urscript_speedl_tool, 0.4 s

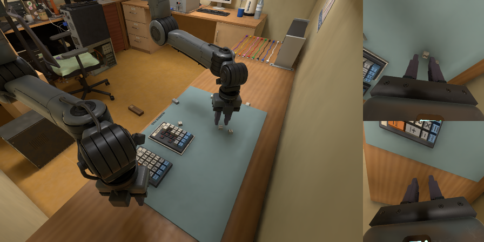R -112 437 159, 0 100 0, 100 0 -3, 28. L 170 480 481, 0 100 0, 100 0 -1, 28. Base. Camera 537, 1 71 70, 100 -2 0

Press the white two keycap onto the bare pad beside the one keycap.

speedl(in_tool([0.000, 0.000, 0.000, 0.00, 0.00, 0.00]), a=5) # right
rq_move(179) # right
speedl(in_tool([0.005, 0.016, 0.015, 0.00, 0.00, 0.20]), a=5) # left
rq_move(179) # left
set_base([0.000, 0.000, 0.000])
